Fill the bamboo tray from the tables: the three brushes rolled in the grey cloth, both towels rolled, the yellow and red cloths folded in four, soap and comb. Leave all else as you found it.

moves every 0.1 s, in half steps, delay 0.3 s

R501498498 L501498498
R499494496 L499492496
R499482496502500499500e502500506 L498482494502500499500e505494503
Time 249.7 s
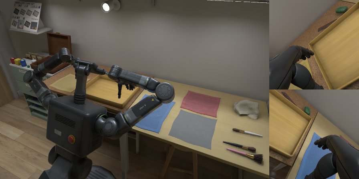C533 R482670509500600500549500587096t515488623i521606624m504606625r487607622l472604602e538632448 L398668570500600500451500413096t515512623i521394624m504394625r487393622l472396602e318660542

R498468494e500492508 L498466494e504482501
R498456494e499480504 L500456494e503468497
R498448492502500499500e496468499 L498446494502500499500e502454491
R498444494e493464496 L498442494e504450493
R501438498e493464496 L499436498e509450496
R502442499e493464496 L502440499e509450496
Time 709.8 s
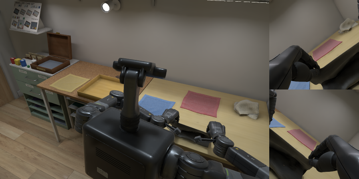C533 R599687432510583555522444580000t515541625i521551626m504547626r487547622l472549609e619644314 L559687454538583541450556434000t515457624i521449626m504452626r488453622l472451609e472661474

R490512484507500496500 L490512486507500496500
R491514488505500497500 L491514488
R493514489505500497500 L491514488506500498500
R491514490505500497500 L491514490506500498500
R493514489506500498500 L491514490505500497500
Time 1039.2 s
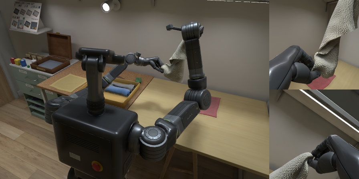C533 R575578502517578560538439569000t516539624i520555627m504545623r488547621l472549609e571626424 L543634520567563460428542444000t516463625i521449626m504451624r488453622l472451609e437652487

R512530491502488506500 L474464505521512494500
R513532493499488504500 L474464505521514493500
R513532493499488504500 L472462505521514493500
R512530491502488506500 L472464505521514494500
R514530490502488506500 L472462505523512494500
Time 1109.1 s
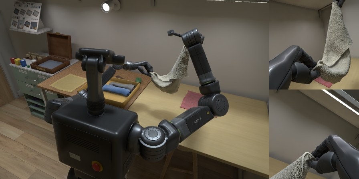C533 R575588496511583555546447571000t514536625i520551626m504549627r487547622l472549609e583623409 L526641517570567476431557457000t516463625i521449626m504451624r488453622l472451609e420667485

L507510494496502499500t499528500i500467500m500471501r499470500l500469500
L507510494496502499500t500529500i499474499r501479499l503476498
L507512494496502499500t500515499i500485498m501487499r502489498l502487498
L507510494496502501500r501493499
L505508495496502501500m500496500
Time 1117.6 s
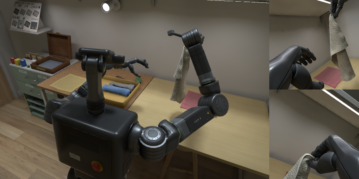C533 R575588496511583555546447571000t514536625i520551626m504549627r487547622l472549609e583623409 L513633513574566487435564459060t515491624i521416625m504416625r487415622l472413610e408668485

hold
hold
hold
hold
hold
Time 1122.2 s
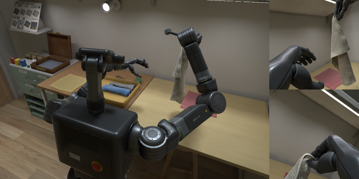C533 R573587499514583554550447569000t514536625i520551626m504549627r487547622l472549609e580621413 L513632511578561487443562446060t515491624i521416625m504416625r487415622l472413610e407671483

R485492514500506500500 L500492485483486492500
R485492512502508499500 L502492485483484492500
R485492512502508499500 L503492487483484492500
R487492512500508500500 L503492487483484492500
R487492514500506500500 L503492487482486492500
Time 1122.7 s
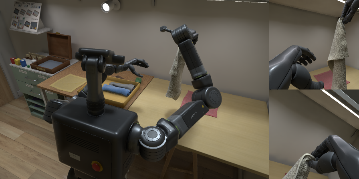C533 R570586502517583553554447566000t514536625i520551626m504549627r487547622l472549609e577618417 L514630508583554489454557432060t515491624i521416625m504416625r487415622l472413610e410675481

R485492512500506500500 L502492485482486492500
R485492512500508500500 L502492485483484492500
R485492512500508500500 L504492484483484492500
R485492512500508500500 L502492485483484492500
R487492512500508500500 L502492485483486492500
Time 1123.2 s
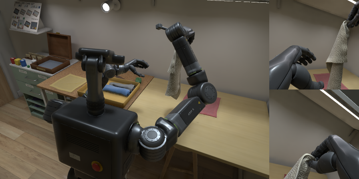C533 R567585506520583552557447562000t514536625i520551626m504549627r487547622l472549609e573616421 L515629506588547492467547418060t515491624i521416625m504416625r487415622l472413610e416679478

R485492512502508499500 L502492485483486492500
R485492512502506499500 L503490487483486492500e520498499
R485492512500506500500 L503492487482484492500e508488508
R487490512500508500500 L502492485482484494500e504482514
R485492512500508500500 L502492485483484492500e507484511
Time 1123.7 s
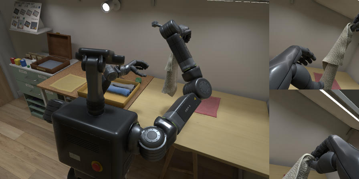C533 R563584510524583551562447558000t513536625i520551626m504549627r487547622l472549609e567612425 L516627502592539498483535408060t515491624i521416625m504416625r487415622l472413610e424683475

R485492512500508500500 L504492484483486492500e516488506
R485492514500506500500 L504492484483486492500e518488506
R485490512502506499500 L504490484483486492500e515480511
R485492512502506499500 L503492487483484492500e510474514
R487494512500508500500 L503492487484486494500e510474516
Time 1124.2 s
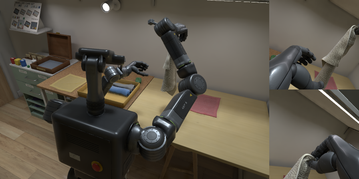C533 R560582513526583549565447554000t513536625i520551626m504549627r487547622l472549609e562610428 L517625500594534504496523403060t515491624i521416625m504416625r487415622l472413610e426680477

L501494489489490497500e507482511
R496496501
hold
hold
hold
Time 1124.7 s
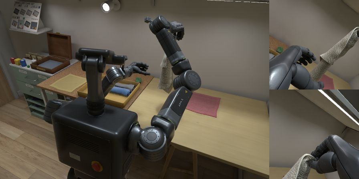C533 R558581517529583547568447551000t513536625i520551626m504549627r487547622l472549609e557607430 L518624497595530511509509401060t515491624i521416625m504416625r487415622l472413610e429675479

hold
hold
hold
hold
hold
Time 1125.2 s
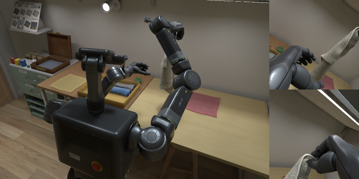C533 R558581517529583548568447551000t513536625i520551626m504549627r487547622l472549609e557607430 L518624497595530511509509401060t515491624i521416625m504416625r487415622l472413610e429675479

hold
hold
hold
hold
hold
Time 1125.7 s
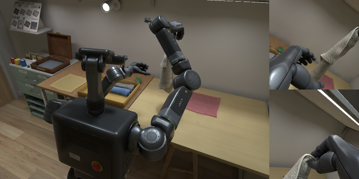C533 R558581517529583548568447551000t513536625i520551626m504549627r487547622l472549609e557607430 L518624497595530511509509401060t515491624i521416625m504416625r487415622l472413610e429675479

hold
hold
hold
hold
hold
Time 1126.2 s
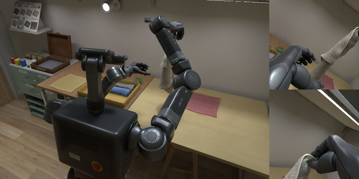C533 R558581517529583548568447551000t513536625i520551626m504549627r487547622l472549609e557607430 L518624497595530511509509401060t515491624i521416625m504416625r487415622l472413610e429675479

hold
hold
hold
hold
hold
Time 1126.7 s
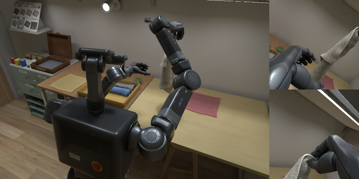C533 R558581517529583548568447551000t513536625i520551626m504549627r487547622l472549609e557607430 L518624497595530511509509401060t515491624i521416625m504416625r487415622l472413610e429675479

hold
hold
hold
hold
hold
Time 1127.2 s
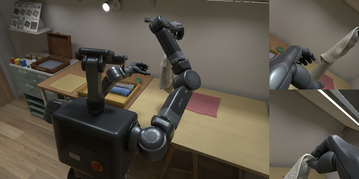C533 R558581517529583548568447551000t513536625i520551626m504549627r487547622l472549609e557607430 L518624497595530511509509401060t515491624i521416625m504416625r487415622l472413610e429675479

hold
hold
hold
hold
hold
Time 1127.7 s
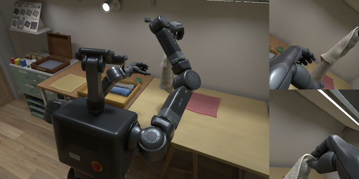C533 R558581517529583548568447551000t513536625i520551626m504549627r487547622l472549609e557607430 L518624497595530511509509401060t515491624i521416625m504416625r487415622l472413610e429675479

hold
hold
hold
hold
hold
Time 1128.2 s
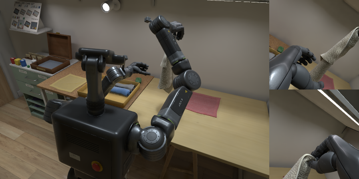C533 R558581517529583548568447551000t513536625i520551626m504549627r487547622l472549609e557607430 L518624497595530511509509401060t515491624i521416625m504416625r487415622l472413610e429675479

hold
hold
hold
hold
hold
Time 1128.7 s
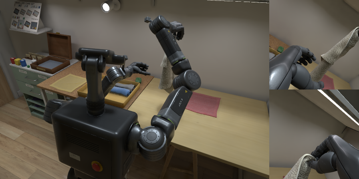C533 R558581517529583548568447551000t513536625i520551626m504549627r487547622l472549609e557607430 L518624497595530511509509401060t515491624i521416625m504416625r487415622l472413610e429675479

hold
hold
hold
hold
hold
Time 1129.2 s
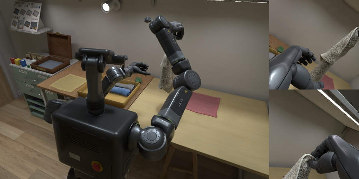C533 R558581517529583548568447551000t513536625i520551626m504549627r487547622l472549609e557607430 L518624497595530511509509401060t515491624i521416625m504416625r487415622l472413610e429675479

hold
hold
hold
hold
hold
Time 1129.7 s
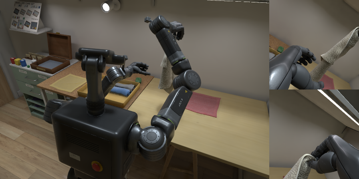C533 R558581517529583548568447551000t513536625i520551626m504549627r487547622l472549609e557607430 L518624497595530511509509401060t515491624i521416625m504416625r487415622l472413610e429675479

hold
hold
hold
hold
hold
